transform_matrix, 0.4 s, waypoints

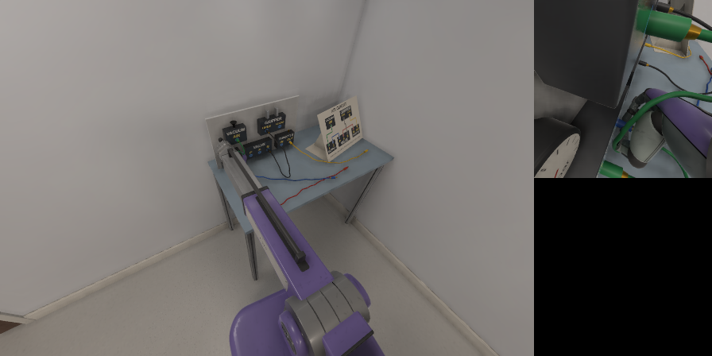R 870 0 45, 40 20 -89, 9 -98 -17, 0, tips 14 37 104, 20 58 102, 7 33 71, -8 29 66, -17 31 57. Base. Camera 30 141 775, 65 -26 -72, -37 -93 0
matrix: 0.911 0.091 0.402 0.870 0.011 -0.981 0.196 0.000 0.412 -0.174 -0.895 0.045; gripper: 0.000; thumb: 0.014 0.037 0.104; index: 0.020 0.058 0.102; middle: 0.007 0.033 0.071; ring: -0.008 0.029 0.066; little: -0.017 0.031 0.057
base: 0.000 0.000 0.000

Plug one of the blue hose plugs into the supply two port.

matrix: 0.914 0.095 0.395 0.872 0.016 -0.980 0.197 0.002 0.406 -0.174 -0.897 0.042; gripper: 0.009; thumb: 0.018 0.027 0.105; index: 0.018 0.067 0.106; middle: 0.006 0.036 0.086; ring: -0.009 0.031 0.077; little: -0.018 0.032 0.069
